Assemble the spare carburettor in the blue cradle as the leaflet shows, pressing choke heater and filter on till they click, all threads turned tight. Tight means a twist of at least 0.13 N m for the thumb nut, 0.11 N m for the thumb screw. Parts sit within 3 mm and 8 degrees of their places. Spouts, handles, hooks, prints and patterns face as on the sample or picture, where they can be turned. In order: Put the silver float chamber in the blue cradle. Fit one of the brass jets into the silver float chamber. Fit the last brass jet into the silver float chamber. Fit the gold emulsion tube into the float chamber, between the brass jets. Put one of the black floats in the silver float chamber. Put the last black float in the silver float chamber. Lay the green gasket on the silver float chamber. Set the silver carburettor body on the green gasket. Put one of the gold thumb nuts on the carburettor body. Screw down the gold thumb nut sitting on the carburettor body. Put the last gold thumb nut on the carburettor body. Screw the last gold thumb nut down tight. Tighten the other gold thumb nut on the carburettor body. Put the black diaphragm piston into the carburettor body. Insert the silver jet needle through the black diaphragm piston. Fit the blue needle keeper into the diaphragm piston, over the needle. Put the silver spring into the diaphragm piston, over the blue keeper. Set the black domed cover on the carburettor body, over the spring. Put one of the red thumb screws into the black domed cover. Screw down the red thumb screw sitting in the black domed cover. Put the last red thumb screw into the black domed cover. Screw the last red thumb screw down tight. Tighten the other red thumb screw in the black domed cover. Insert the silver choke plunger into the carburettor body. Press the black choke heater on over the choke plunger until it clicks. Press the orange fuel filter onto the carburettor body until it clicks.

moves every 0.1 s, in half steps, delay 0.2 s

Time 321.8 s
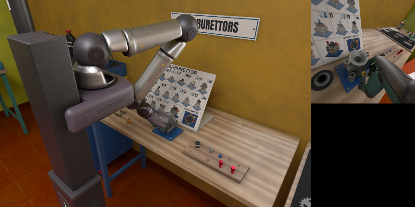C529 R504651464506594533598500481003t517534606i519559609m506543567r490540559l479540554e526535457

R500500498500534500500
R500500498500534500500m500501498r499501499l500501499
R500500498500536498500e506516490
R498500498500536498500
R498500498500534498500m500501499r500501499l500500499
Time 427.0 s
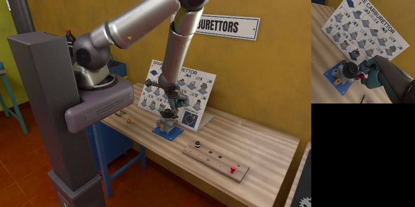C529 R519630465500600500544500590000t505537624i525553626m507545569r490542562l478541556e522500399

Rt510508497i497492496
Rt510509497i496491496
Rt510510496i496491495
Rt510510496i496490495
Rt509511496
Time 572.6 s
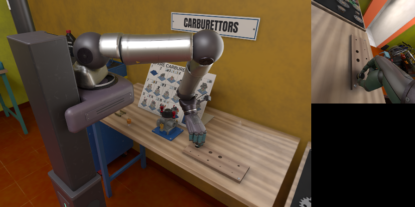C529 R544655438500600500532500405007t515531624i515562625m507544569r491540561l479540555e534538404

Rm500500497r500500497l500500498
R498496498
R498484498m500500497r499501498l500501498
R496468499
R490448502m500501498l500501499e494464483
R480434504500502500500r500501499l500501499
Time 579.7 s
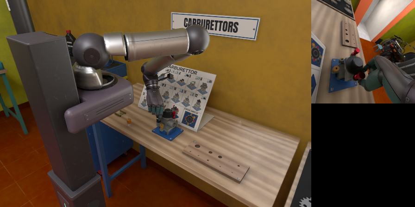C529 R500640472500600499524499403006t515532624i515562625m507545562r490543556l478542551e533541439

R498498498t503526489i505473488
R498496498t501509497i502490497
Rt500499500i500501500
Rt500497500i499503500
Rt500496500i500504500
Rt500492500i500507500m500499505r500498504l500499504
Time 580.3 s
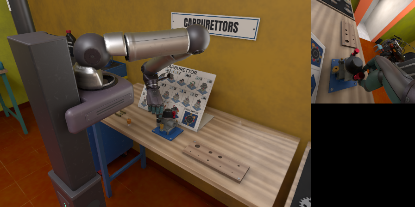C529 R500639472499600499524499403008t515531624i516563626m507545562r490543556l478542551e533540439

Rt500494501m500499506l500499503
Ri499503500m499500506r500498507l501498506
Rm499500506r500499504l500500503
Rt501501500m500500506r500500504l500500503
Rm500499504r500500502l500500502
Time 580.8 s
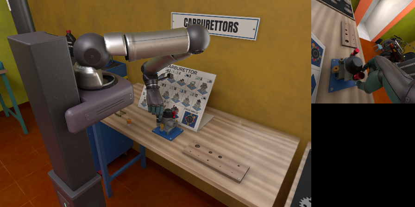C529 R500639472499600499524499403020t514523625i515571626m506544569r490541562l478540556e533540439

Ri500499500m500500502r500500502
Rr500500502
Rl501500501
R500496498
R500480498l500499501
R498462498500498500500t500498500i500502500r500499500
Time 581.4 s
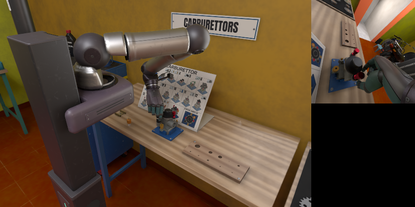C529 R500639472499600499524499403018t515523625i515570626m506543574r490541566l479540559e533540439

R486458503500488500500
R471466508500476500500
R454484516500464500500e487498546
R445496522502458500500e482510559
R440506523502454500500
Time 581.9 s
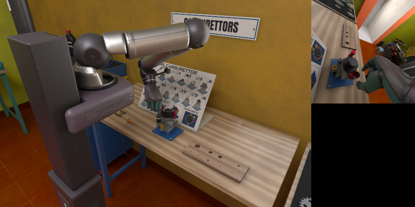C529 R496632473499600499535500406021t515522625i515572626m506543574r490540566l478539560e532535442

R440510523502454500500
R437514522500452500500
R437514522500454500500
R439516521500454500500e463522574
R441516521500454500500e460522570
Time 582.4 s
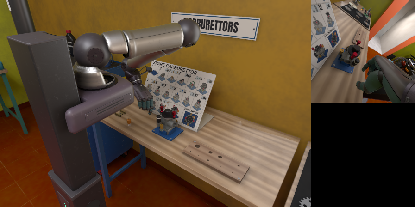C529 R483635479500600500566500425021t515521625i515572626m506543574r490540566l478539560e526538458

R441518521500452500500e454522571
R441518521502452500500e454520569
R441518521502454500500
R443522519500456500500
R450524517500460500500
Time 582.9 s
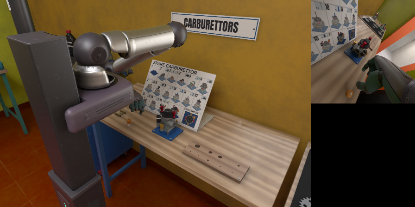C529 R470639484500600500588500453021t515521625i515572626m506543574r490540566l478539560e516543473

R462522514500466500500
R473520508500474502500
R482518504500480502500
R492516500500486500500
R498512498502490500500
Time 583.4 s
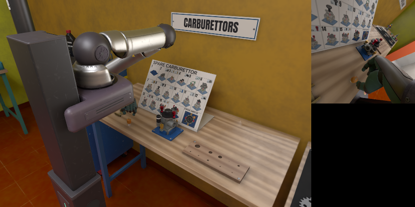C529 R462644487500600499597500476021t515521625i515572626m506543574r490540566l478539560e507546482

R500506498502494500500
hold
hold
hold
hold
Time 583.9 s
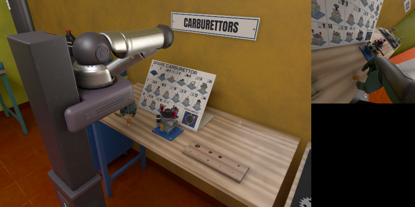C529 R461646487500600500598500481021t515521625i515572626m506543574r490540566l478539560e506547483

R502500498
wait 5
R499518496
R499536496e498532500
R500546498e493536504
R500542498e491532504
R500526498e493518504
hold
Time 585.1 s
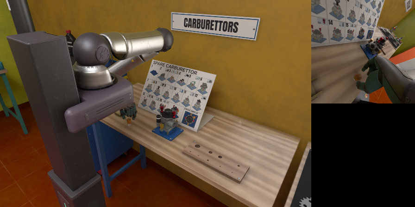C529 R461652487500600500598500481021t515521625i515572626m506543574r490540566l478539560e505552484

R500502498
Rt500506500i500494500
hold
Rt500506500i500493500
Rt500505500i501493500
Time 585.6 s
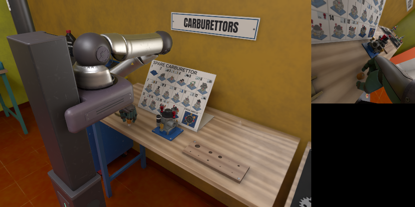C529 R461654487500600500598500481017t515524625i515570626m506543574r490540566l478539560e505553484

Rt500505500i501493500
Rt500505500i501493500
Rt500504498i500494498
Rt501512496i502488495m500500498r500501498l501501498
Rt502519493i503481492m500500497r500500497
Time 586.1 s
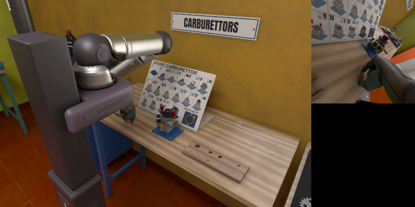C529 R461654487500600500598500481009t515529625i516563627m506543574r490540566l478539560e505553484

Rt502521493i503481493m500500497r500500497l501501497
Rm500500497r500500497
Rm500500497r500500497l500500498
Rm500500497r500500497l500500498
Rm500500497r500500497l500500498
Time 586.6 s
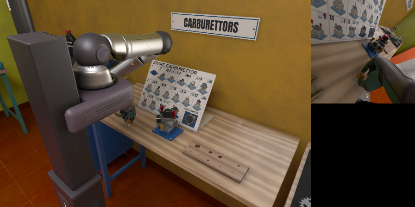C529 R461654487500600500598500481007t515530624i515561625m506544570r490540562l479540556e505553484

hold
Rm500500497r500501497l500501498
R500498498
R500486498500496500500m500500497l500501498
R502470498500488500500m500501498r499501499l500501498
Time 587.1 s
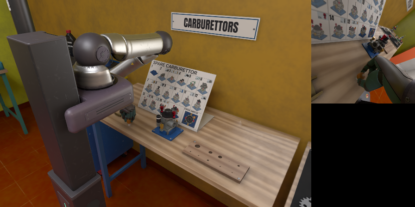C529 R461654487500600500598500481007t515530624i515561625m507544565r491541557l479541553e505553484

R508452498500478500500
R514442499500466500500
R525438501500460500500r500502499
R535440503500456500500e527420472
R546444504500456500500
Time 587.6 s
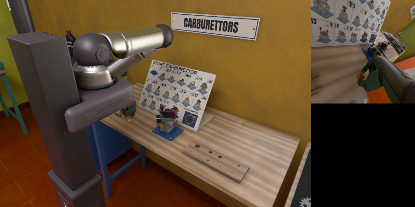C529 R463644487500600500600500499008t515530624i515561625m507545563r490542556l478542551e506542483

R554450505500454500500
R560458505500454500500
R563464507500454500500
R567468506500456500500
R567472508502456500500
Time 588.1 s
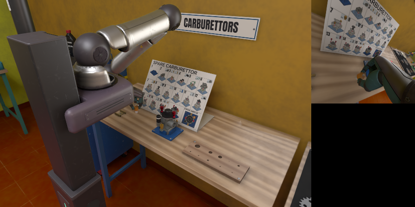C529 R475634489500600499594500533008t515530624i515561625m507545563r490543556l478542551e513523472

R569474506502454500500e524422413
R569476506502454500500e519426410
R570474501500454500500e512426405
R569474499500454500500
R568472493500456500500
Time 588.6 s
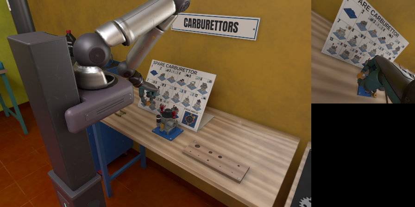C529 R489629491500600500579500561008t515530624i515561625m507545563r490543556l478542551e518508458

R567472490502456500500
R566470482502454500500
R564468476500454500500
R559468469500454500500
R553468462500456500500
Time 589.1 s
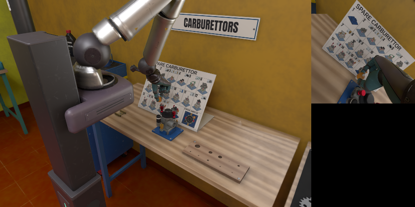C529 R504623490500600500554500584008t515530624i515561625m507545563r490543556l478542551e518494437

R549468454500456502500
R546468449500454500500
R543476446500454500500
R541488444500454500500
R538510449500456500500
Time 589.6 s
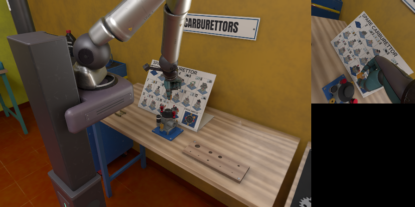C529 R516616480500600500518500598008t515530624i515561625m507545563r490543556l478542551e516490405

R533528456500456500500
R520540471500462502500
R511542483500468502500
R503538493500476500500e521556483
R500530498500482500500e515538495
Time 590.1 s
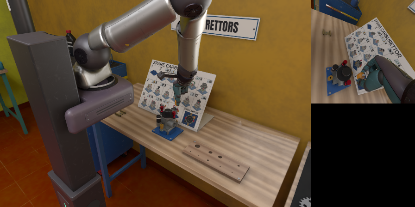C529 R523621471500600500487500599008t515530624i515561625m507545563r490543556l478542551e520507384

R498522498500486500500e512528499
R498514500500490500500e508520500
R498506500e504510501
Re502504502
hold
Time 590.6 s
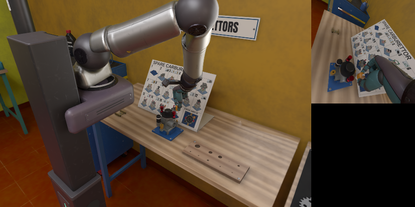C529 R524626471500600500476500597008t515530624i515561625m507545563r490543556l478542551e522513383

hold
R498500498
hold
hold
R496498501
R494500501
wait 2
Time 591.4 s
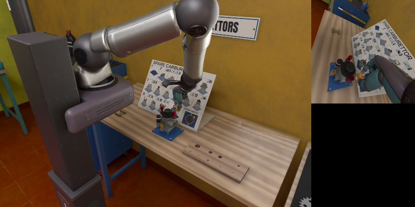C529 R523626471500600500476500597008t515530624i515561625m507545563r490543556l478542551e522513383

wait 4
R498516500502500500500t503528489i505472487
R498534500504500499500t504534485i507467483
R498546498t504535484i506466482
R498544498i506466482
R498528498
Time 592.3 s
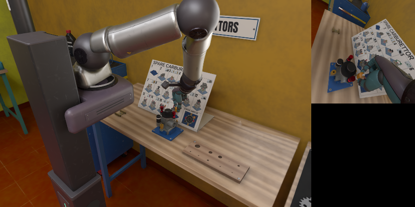C529 R523630471500600501476499597007t515531624i516561625m507545563r490543556l478542551e524518383

R498512500
R498502500500500500500
hold
hold
R498500498
R498504498
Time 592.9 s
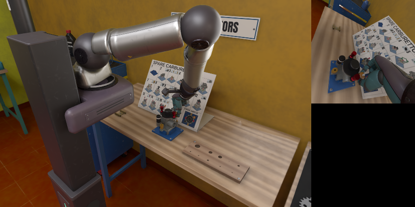C529 R523635471500600501476499597007t515531624i516561625m507545563r490543556l478542551e525521383

R498508498
R498510498
R498510500
R498510500
R498510500
R498510498
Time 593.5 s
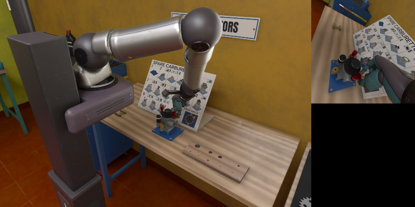C529 R523637471500600501476499597007t515531624i516561625m507545563r490543556l478542551e526523383

R498510498
hold
hold
R498498500t506534484
hold
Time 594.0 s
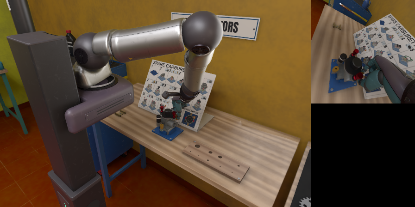C529 R523639471500600502476499597007t515531624i516561625m507545563r490543556l478542551e526524384

hold
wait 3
R498502498
R496506499
R496508499
R496510499
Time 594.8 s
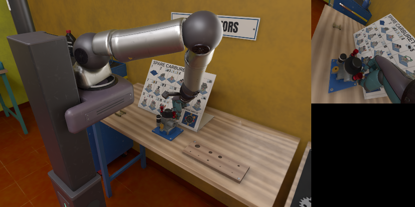C529 R523639471500600501476499597007t516531624i516561625m507545563r490543556l478542551e526524384

R496514501
R496516501
R496518499
R496520499t504534484
R496520499
R496520499
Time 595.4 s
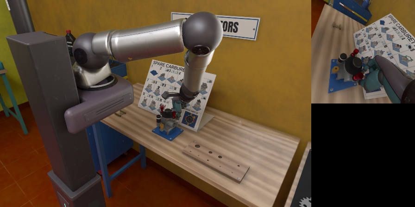C529 R523639471500600502476498597007t515531624i516561625m507545563r490543556l478542551e526525384

hold
R496520499
hold
Rt505539481i508462478
R496522499t506543477i509458474
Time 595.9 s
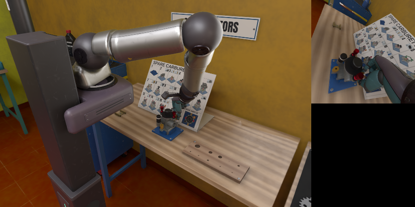C529 R523639471501600502476498597007t515531623i516561625m507545563r490543556l478542551e526525384

R496526499t507543476i510458473
R496528499t507543476
R494530501
hold
R495528503
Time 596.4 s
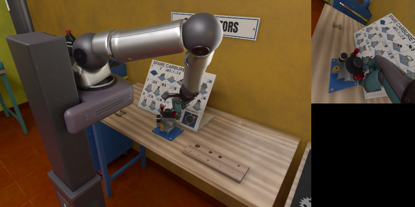C529 R523640471501600502476498597006t514533623i515562624m507545563r490543556l478542551e527525384

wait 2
R497512503
R498500502t505533485i507465483
R498498502t501512496i502487496
Rt500499500i500501500
Rt500498500i500503500
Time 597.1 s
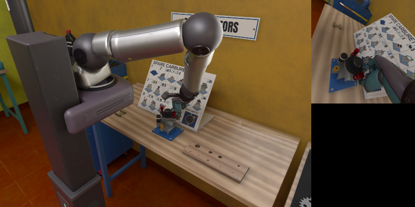C529 R523640471500600502476499597006t514533623i515562624m507545563r490543556l478542551e526525384

Rt500497500i500505500
Rt501494500i500508500m500500502r500498504l500498504
Rt501493501i500505501m500498507r500499503l500499503
Rt501495501m500499509r500498506l501498505
Rt501499501r500499504l500500503
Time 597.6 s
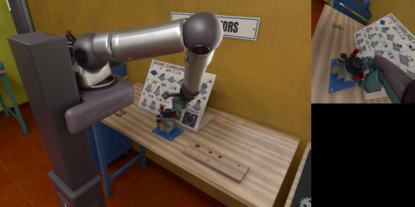C529 R523640472500600501476499597016t514526623i515569625m507545564r490542558l478540553e526525384

Rm500501504r500500504l500500503
Rt500501500r500500502l500500502
Rr500500502
Rm499500501r500500502l501500501
Rr500500502l501500501
R498496498m500500501r500499501
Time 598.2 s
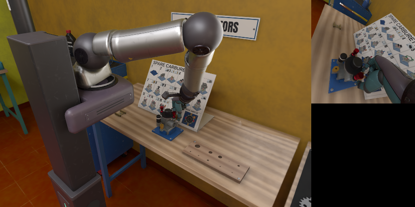C529 R523640471500600501476499597019t515523624i515570626m506544574r490541565l478540558e526525384

R498480498r500499501l500499501
R497460497t500494500i499506500
R499438488500504500500t500482500i499518500
R503422477500510500500t500477500i500523500
R509410455500516500500
R513404436500520500500
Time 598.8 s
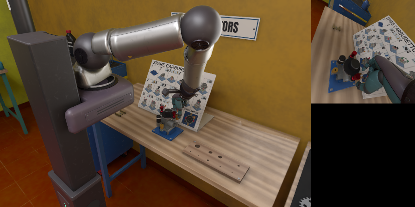C529 R523632470500600501477499597036t515512625i515582626m506544574r490540566l478539559e523517381

R516404423498522500500
R516408421498522500500
R515420429498518500500
R514436440500516500500
R510456453500512500500
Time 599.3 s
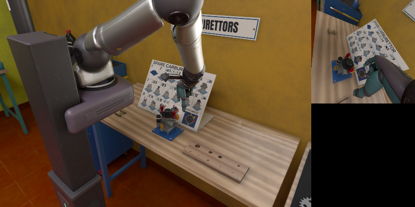C529 R527611456501600501493499600055t515499624i515594626m506544574r490540566l478539559e504501366

R508472463500510500500
R505490474498506500500
R503504485498504500500
R501510494
R500506498500502500500
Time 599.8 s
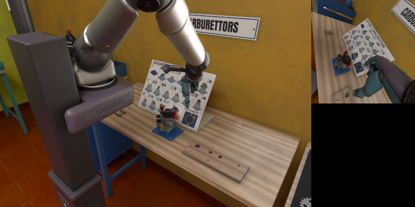C529 R529604447500600500501500600055t515499624i515594626m506544574r490540566l478539559e495497361

hold
hold
hold
hold
R498500502
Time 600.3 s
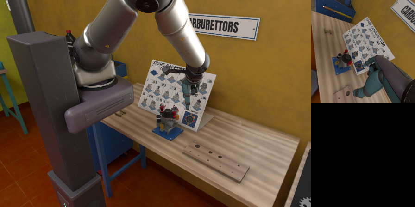C529 R529605446500600500502500600055t515499624i515594626m506544574r490540566l478539559e496497361

hold
hold
hold
hold
hold
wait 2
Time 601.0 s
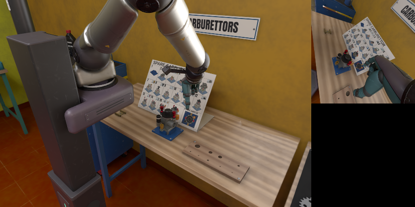C529 R529605446500600500502500600055t515499624i515594626m506544574r490540566l478539559e496497361

hold
hold
hold
hold
hold
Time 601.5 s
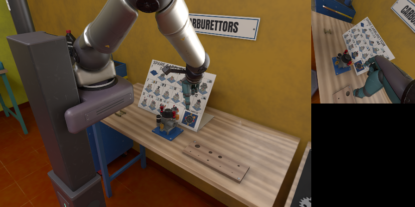C529 R529605446500600500502500600055t515499624i515594626m506544574r490540566l478539559e496497361

done
